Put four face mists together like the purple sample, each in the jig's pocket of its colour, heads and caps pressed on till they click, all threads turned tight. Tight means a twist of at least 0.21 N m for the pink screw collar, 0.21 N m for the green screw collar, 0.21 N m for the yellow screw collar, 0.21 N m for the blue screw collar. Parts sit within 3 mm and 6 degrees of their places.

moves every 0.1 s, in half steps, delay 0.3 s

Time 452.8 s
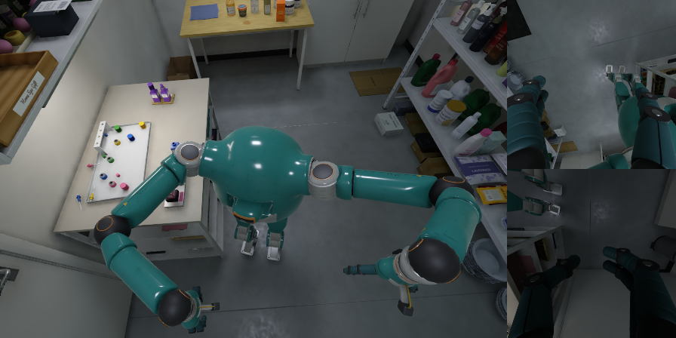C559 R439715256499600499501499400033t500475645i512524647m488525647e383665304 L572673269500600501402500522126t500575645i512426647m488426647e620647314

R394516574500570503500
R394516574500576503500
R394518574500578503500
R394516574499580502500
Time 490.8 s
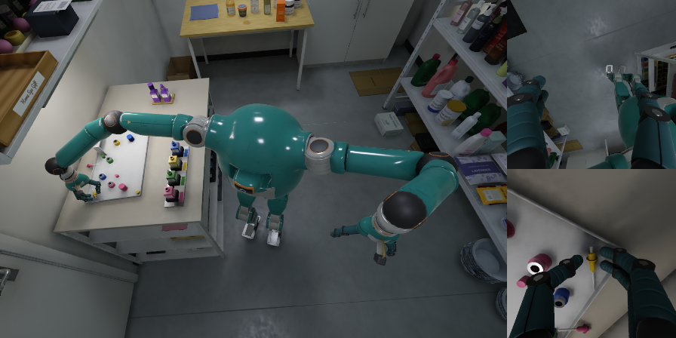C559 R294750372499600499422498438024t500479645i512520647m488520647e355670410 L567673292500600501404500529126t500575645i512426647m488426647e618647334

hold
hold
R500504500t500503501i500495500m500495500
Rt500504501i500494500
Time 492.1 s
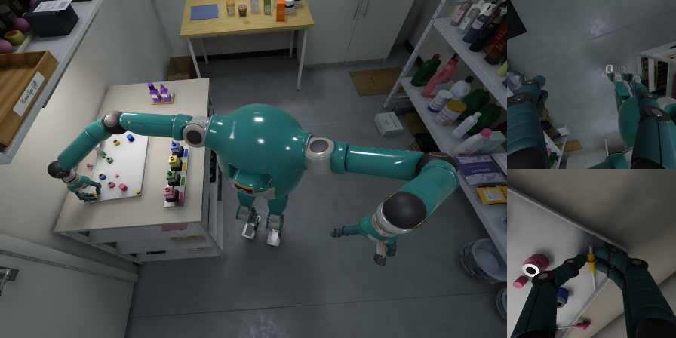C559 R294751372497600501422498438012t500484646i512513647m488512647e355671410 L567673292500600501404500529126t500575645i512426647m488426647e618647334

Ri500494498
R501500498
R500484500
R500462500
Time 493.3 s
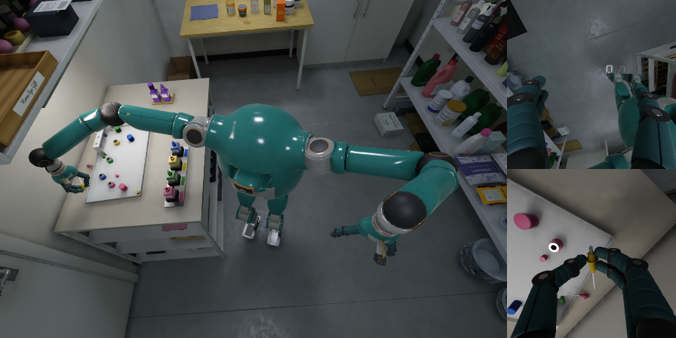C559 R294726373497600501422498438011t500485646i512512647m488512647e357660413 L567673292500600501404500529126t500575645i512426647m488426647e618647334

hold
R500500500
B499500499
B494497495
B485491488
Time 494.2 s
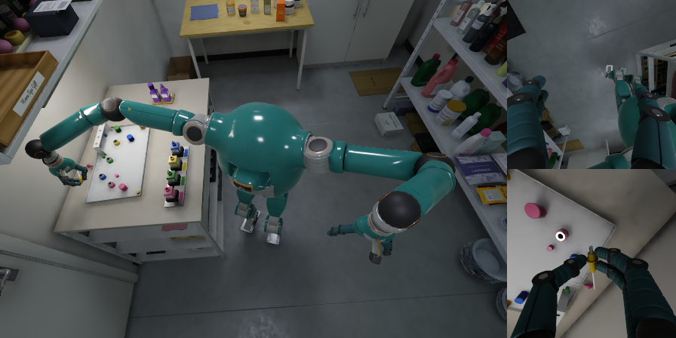C559 R291724390497600501419499442011t500485646i512512647m488512647e357660424 L560673297500600501406500533126t500575645i512426647m488426647e614647336

B446472458
B443471456
B444471457
B447472459
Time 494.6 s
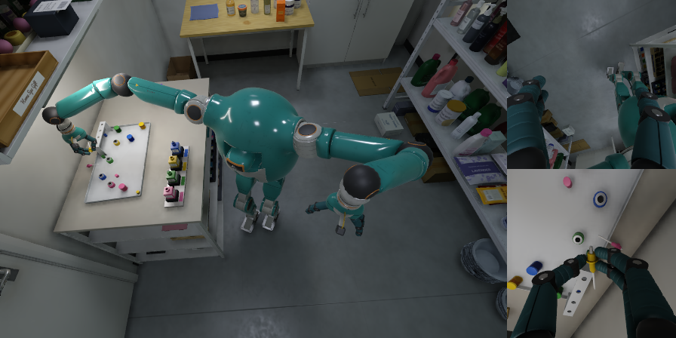C559 R288725440497600501412498452011t500485646i512512647m488512647e357660464 L544673315500600501410500544126t500575645i512426647m488426647e603647347

R500500497500500500500 B451475462
B458479467
B466482473
B477487481
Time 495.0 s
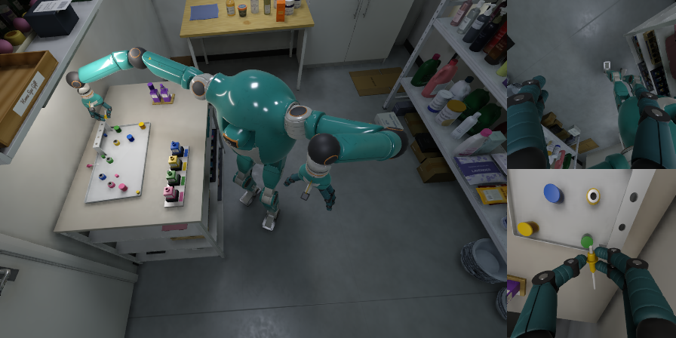C559 R291725491498600501407498463011t500485646i512512647m488512647e363660507 L530673336500600501416500555126t500575645i512426647m488426647e592647360

B487493490
hold
hold
hold
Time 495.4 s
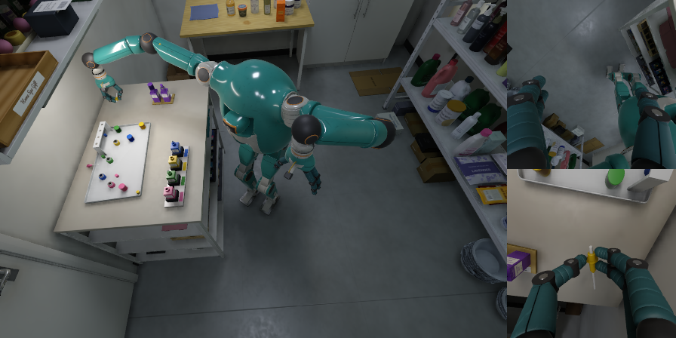C559 R294725511498600501405498468011t500485646i512512647m488512647e368660527 L525672345500600500419500559126t500575645i512426647m488426647e587647366

hold
hold
hold
hold
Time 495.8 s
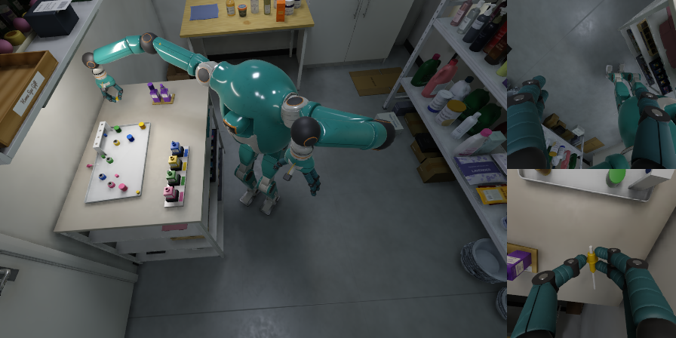C559 R294724510498600501405498467011t500485646i512512647m488512647e368660527 L525673343500600501419500559126t500575645i512426647m488426647e588647366

hold
hold
hold
R503482495
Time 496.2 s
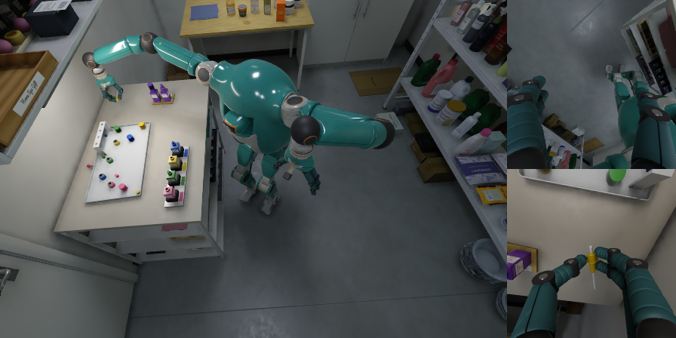C559 R294724510498600501405498467011t500485646i512512647m488512647e368660527 L525673343500600501419500559126t500575645i512426647m488426647e588647366

R512464486500498497500
R529460469499494492500
R546468449494490484500
R563480429490486476500
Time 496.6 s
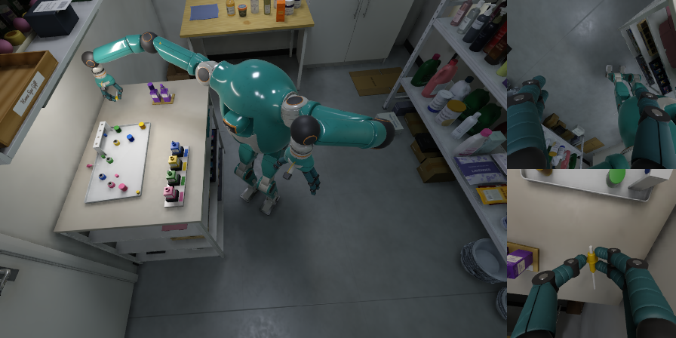C559 R296721509498600501406499467011t500485646i512512647m488512647e368658527 L525673344500600501419500559126t500575645i512426647m488426647e588647366

R576490414488482472500
R580496407484478467500
R582496409482476463500
R583496407479476461500
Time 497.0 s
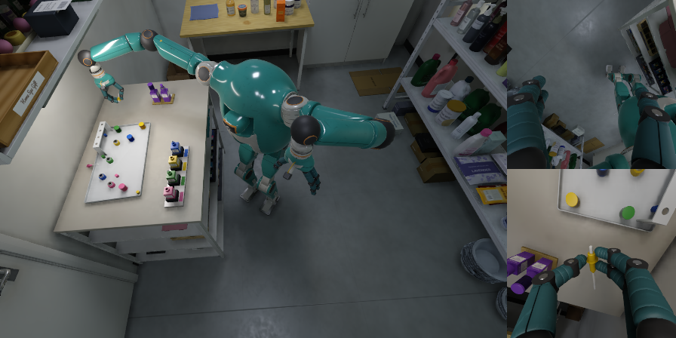C559 R309716494514599496410511457011t500485646i512512647m488512647e369657527 L525673344500600501419500559126t500575645i512426647m488426647e588647366

R580494407476476461500
R582496409475476460500
R583496407470476459500
R583498407467478460500e482538470
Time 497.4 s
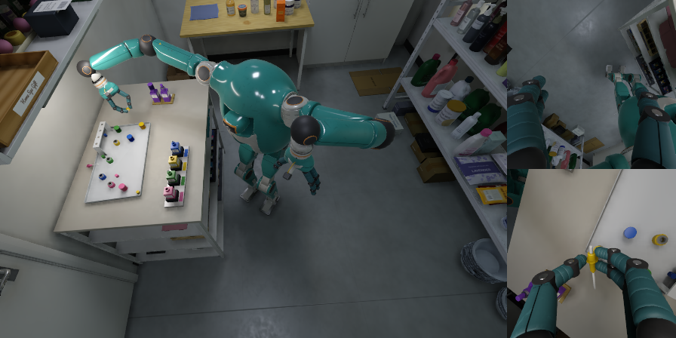C559 R330714472546588486428528436011t500485646i512512647m488512647e365663522 L525673344500600501419500559126t500575645i512426647m488426647e588647366

R582498409467480460500e485540470
R582496409465482460500e484542467
R582498409463484462500e486550468
R582496409464486465500
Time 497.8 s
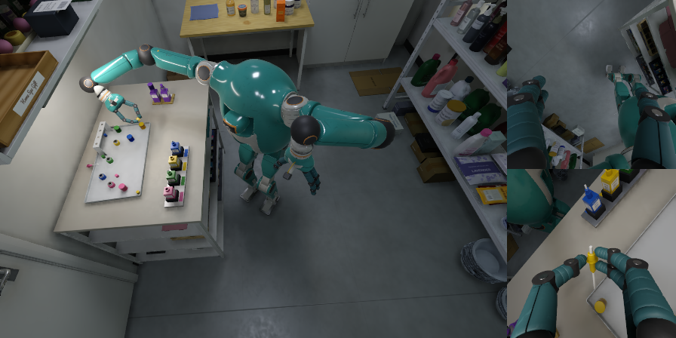C559 R349713451573565478450530419011t500485646i512512647m488512647e361671516 L525673344500600501419500559126t500575645i512426647m488426647e588647367

R583500407465488466500
R583496407466492468500
R584498410468494472500e502576460
R576498417473496476500e510590458
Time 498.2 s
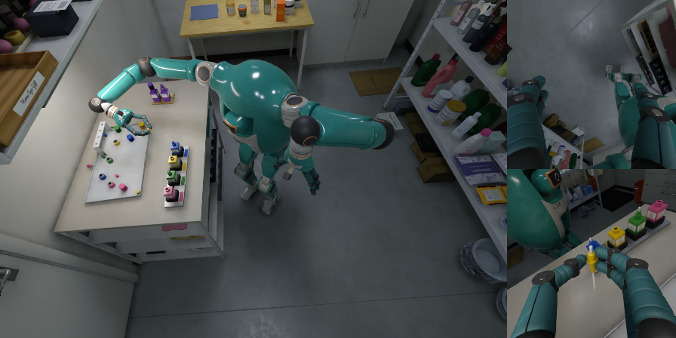C559 R366712434588540474464520409011t500485646i512512647m488512647e359683508 L525673344500600501419500559126t500575645i512426647m488426647e587648366

R569498427478498479500e517594456
R551500445483500486500e518576464
R533498464489500492500e514552473
R517500483e508528486
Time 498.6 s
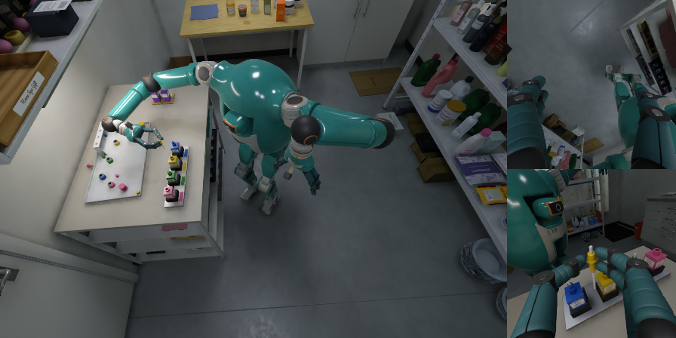C559 R384711414595515472471505405011t500485646i512512647m488512647e361702499 L525673344500600501419500559126t500575645i512426647m488426647e588647366

hold
R498498499
hold
hold
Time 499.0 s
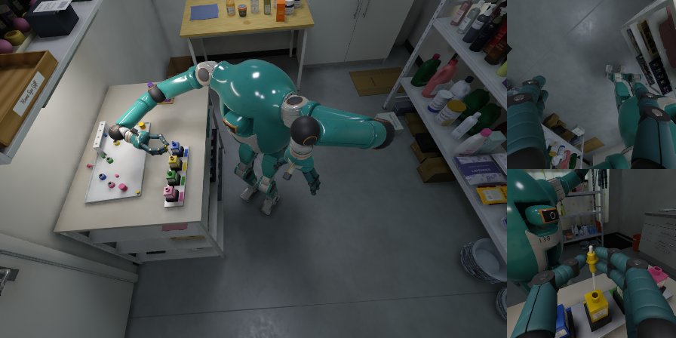C559 R388711410595512471471503404011t500485646i512512647m488512647e363709495 L525673344500600501419500559126t500575645i512426647m488426647e588648366

R496514502
R489528505
R492538504
R499540502
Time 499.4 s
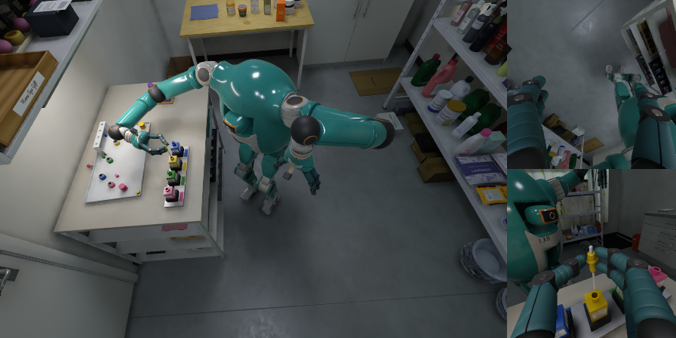C559 R387713411595512471471503404011t500485646i512512647m488512647e363709495 L525673344500600501419500559126t500575645i512426647m488426647e588647366

R502542501
R500542500
R500538500
R500530500
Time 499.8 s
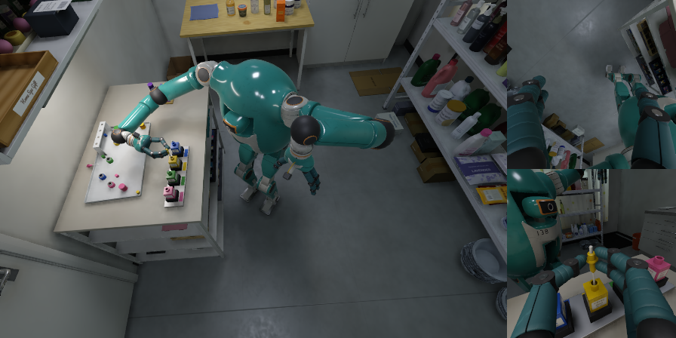C559 R386721411595512471471503404011t500485646i512512647m488512647e364713494 L525673344500600501419500559126t500575645i512426647m488426647e588648366

R500516500
hold
hold
R500500500t500505499i500495498m500496499
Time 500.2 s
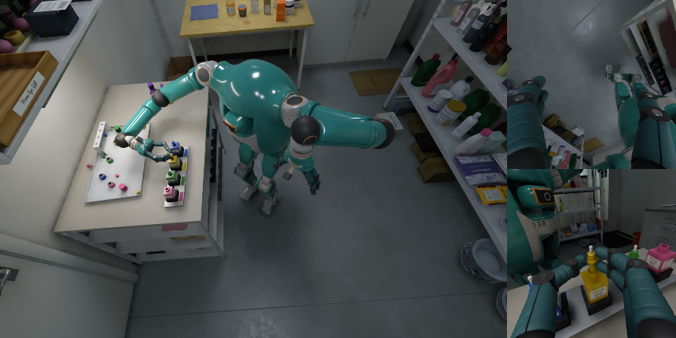C559 R386727411595512471471503404011t500485646i512512647m488512647e366715493 L525673344500600501419500559126t500575645i512426647m488426647e588648366

R500502500t500502500i500498500m500499500
Rt500499500i500501500m500501500
Rt500498500i500502500m500502500
Rt500497499i500503499m500503499
Rt500496500i500505500m500504500
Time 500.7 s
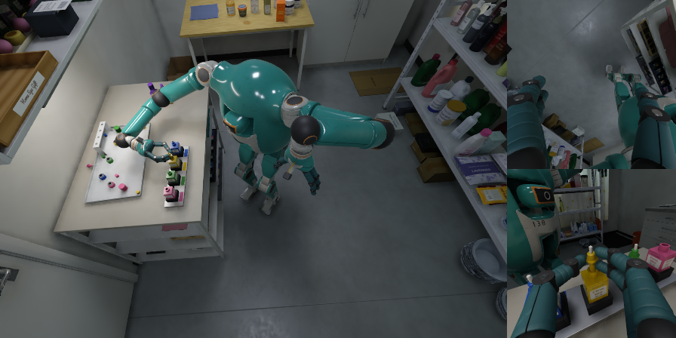C559 R386727411595512471471503404012t500484646i512513647m488513647e366716493 L525673344500600501419500559126t500575645i512426647m488426647e588648366

Rt500492500i500511500m500510500
Rt500493500i500509500
hold
hold
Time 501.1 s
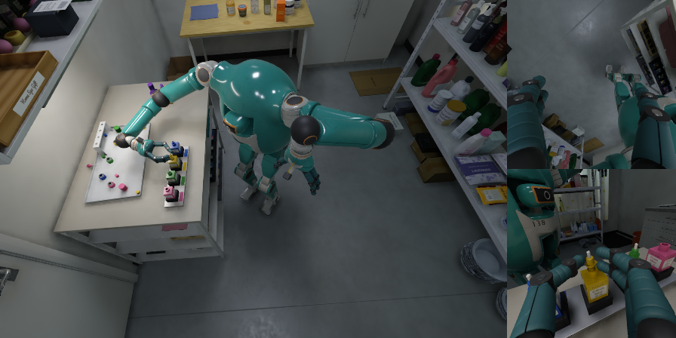C559 R386727411595512471471503404023t500479646i512519647m488518647e366716493 L525673344500600501419500559126t500575645i512426647m488426647e588648366

hold
hold
hold
hold
R500482500
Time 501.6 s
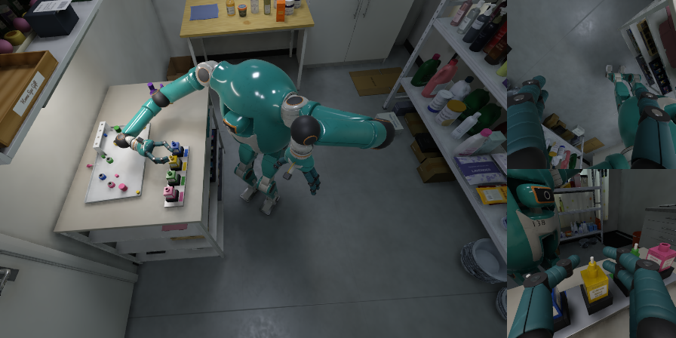C559 R386727411595512471471503404033t500474646i512525647m488524647e366716493 L525673344500600501419500559126t500575645i512426647m488426647e588648366

R500466500502500501500
R500468500505500511500e487468508
R500480500507500525500e483456510
R501484498513500544500
R503486500519500560500
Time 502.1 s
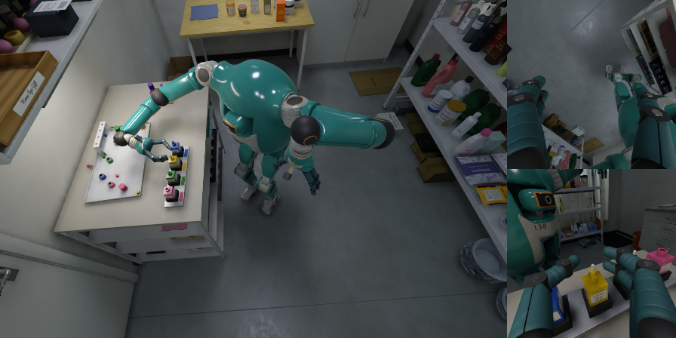C559 R386721411594519472471503404033t500474646i512525647m488524647e364712494 L525673344500600501419500559126t500575645i512426647m488426647e588647366

R506484499524500573500
R507484497525498582500
R508484499526498585500
R508486499527500586500
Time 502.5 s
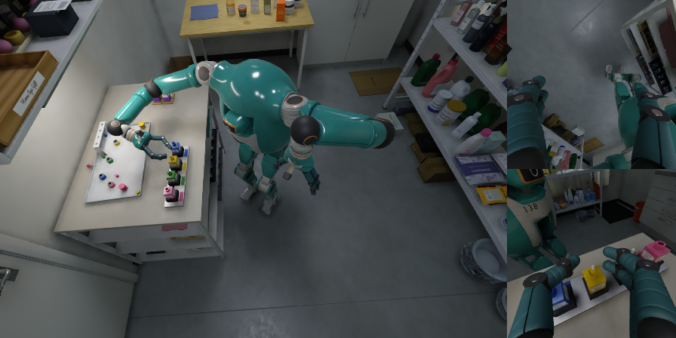C559 R386720411579557477469503405033t500474646i512525647m488524647e359696496 L525673344500600501419500559126t500575645i512426647m488426647e588647366

R507488497525500579500
R507490497520500568500
R507490497516500553500
R504494498512500535500e504470456
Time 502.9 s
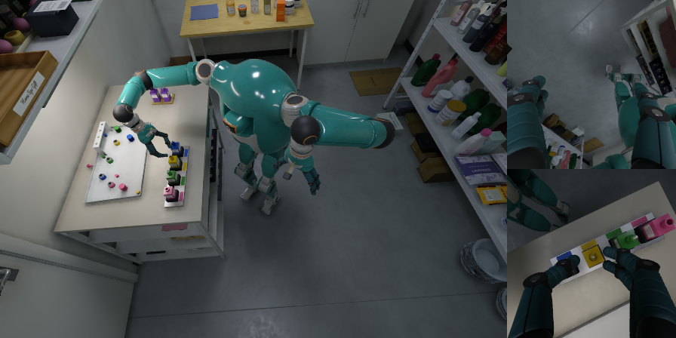C559 R387718411529595492469502405033t500474646i512525647m488524647e357681487 L525673344500600501419500559126t500575645i512426647m488426647e588647366

R500498500506500519500
hold
hold
hold
